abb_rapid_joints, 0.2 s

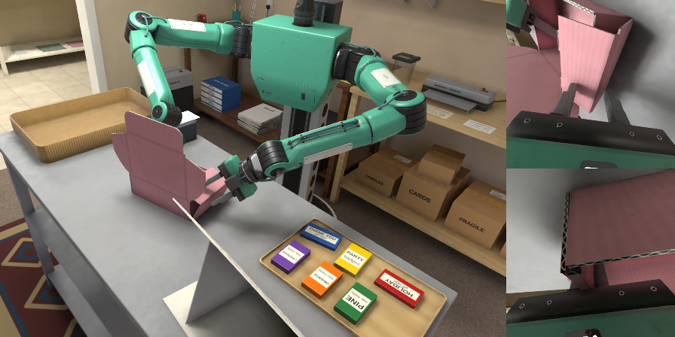R joints 103 32 -125 95 -118 50 -99, 717 -192 844, 55 -2 -84, 3 100 0, 9. L joints 92 34 -108 84 123 -27 35, 724 55 897, 32 -71 -63, 3 67 -74, 46. Torso joints 564. Base. Camera 1412 531 1528, -75 -38 -55, -49 87 6
T_ROB_R: MoveAbsJ [103.2,32.3,-125.3,95.2,-118.1,49.7,-99.1], vmax, fine, tool0;
T_ROB_R: g_MoveTo 8.8;
T_ROB_L: MoveAbsJ [92.3,34.0,-108.3,84.1,123.3,-26.7,35.2], vmax, fine, tool0;
T_ROB_L: g_MoveTo 46.0;
Set_torso [563.7];
Set_base [0.0,0.0,0.0];

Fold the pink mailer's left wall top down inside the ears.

T_ROB_R: MoveAbsJ [103.2,32.4,-125.3,95.3,-118.2,49.6,-99.3], vmax, fine, tool0;
T_ROB_R: g_MoveTo 0.0;
T_ROB_L: MoveAbsJ [94.3,32.1,-110.5,83.7,125.3,-25.5,35.5], vmax, fine, tool0;
Set_torso [561.3];
Set_base [0.1,0.0,0.0];
